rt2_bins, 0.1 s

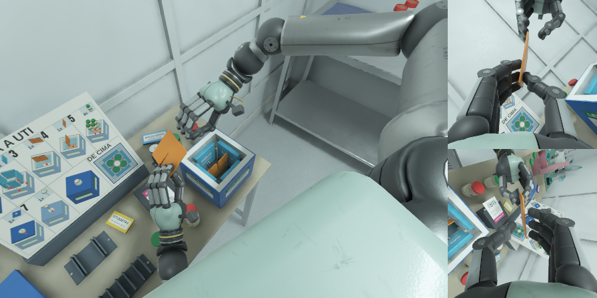R 468 -159 341, -14 84 -52, 9 54 84, 20, tips 0 -19 145, 23 18 147, 0 18 147, -23 18 147. L 432 -65 277, 81 -39 44, 5 -70 -71, 0, tips 0 7 144, 23 -8 146, 0 -8 146, -23 -8 146. Base. Camera 115 -41 786, 48 -30 -82, -53 -85 0

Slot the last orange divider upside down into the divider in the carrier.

0 127 135 124 128 128 128 214 128 128 128 128 128 128 128 128 128 128 128 128 128 128 128 128 128 128 255 128 128 128 128 128 128 128 128 128 128 128 128 128 128 128
